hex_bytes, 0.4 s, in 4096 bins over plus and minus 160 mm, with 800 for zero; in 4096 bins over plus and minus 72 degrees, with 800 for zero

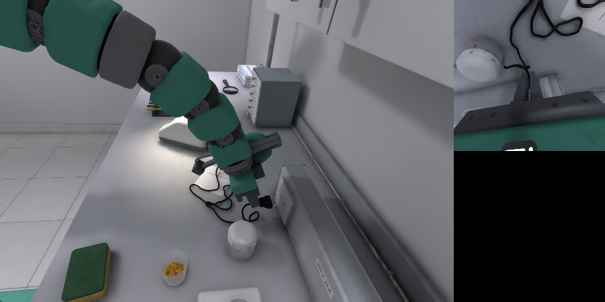R 88 408 354, 39 92 3, -11 1 99, 5. Camera 472, 4 60 80, 100 -6 0

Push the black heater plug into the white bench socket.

79C80882D800800800FFF
